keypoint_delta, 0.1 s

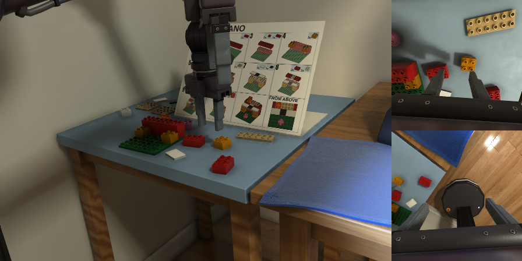R 26 119 588, 0 100 0, 6 0 -100, 110. L 7 307 862, -1 100 0, 70 0 -72, 47. Base. Camera 1129, -3 35 94, 100 9 0

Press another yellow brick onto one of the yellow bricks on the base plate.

R498500500 L520513489501499500503500502
